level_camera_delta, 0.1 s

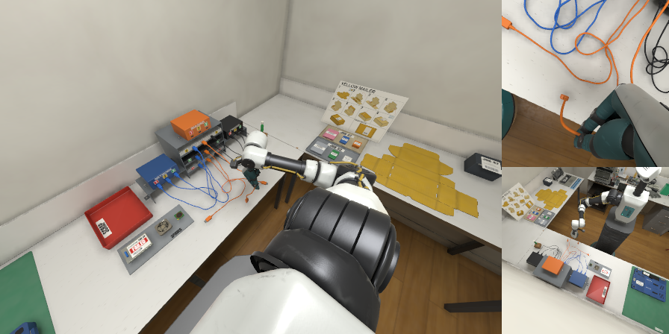R 21 600 423, 37 83 -41, -56 55 62, 0, tips 14 42 126, 17 51 125, 7 45 62, -10 43 56, -22 42 51. Base. Head -50 48. Camera 748, 0 75 67, 100 0 0

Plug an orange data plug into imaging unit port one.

R504514509502497502500t502518493i503485493m500500500r500500500l500500500 B500500500 E501500
